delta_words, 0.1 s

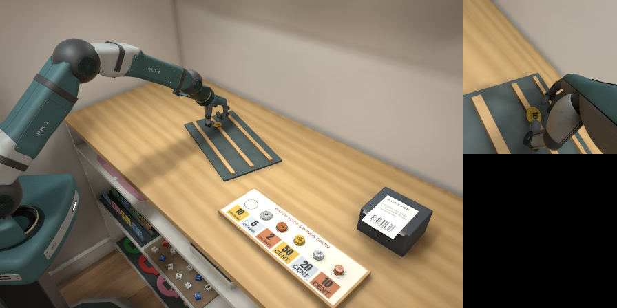R -87 670 1085, 0 100 0, 68 0 74, 20, tips 17 22 106, 17 71 107, 6 44 74. Camera 694, -3 60 80, 100 6 0

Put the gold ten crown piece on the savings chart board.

R left 1 down 6 tipaway 0 close 1t499500500i500500500m500500500
